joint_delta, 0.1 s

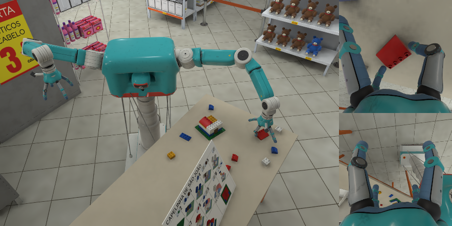R joints 127 102 -92 117 122 -105 -93, 327 -393 326, 0 0 -100, -70 71 0, 126, tips 0 -73 123, 72 0 123, 0 72 123, -72 0 123. L joints 70 94 -99 69 -64 62 -77, 389 681 23, 0 0 -100, 51 -86 0, 69, tips 0 42 122, 96 0 109, 0 -40 121, -96 0 108. Torso joints 344. Base. Camera 1345 169 1137, -71 -1 -70, 2 100 -3

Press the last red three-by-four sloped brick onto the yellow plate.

Rm500500500 L498498500499501498499491t500494495i500500500m500504495r500500500 B500500500
